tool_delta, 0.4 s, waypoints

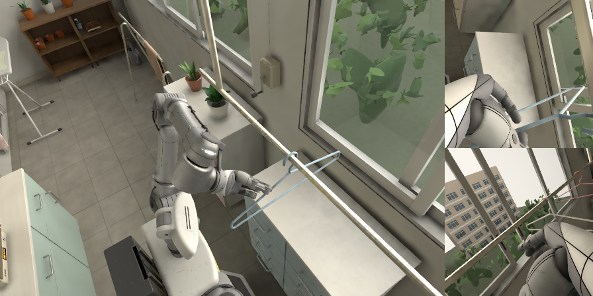R 144 584 40, 52 47 72, 83 -6 -56, 104, tips 9 -10 133, 25 112 135, 7 113 135, -11 113 131. L 37 673 432, 92 29 -26, 6 -77 -64, 5, tips 17 -35 122, 19 -67 123, 7 -47 74, -11 -44 64. Camera 2082, -10 74 66, 99 14 0

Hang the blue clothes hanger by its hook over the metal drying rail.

R500500500500500500500 L500500500500500500511t499508500i499493500m500500506r500501506
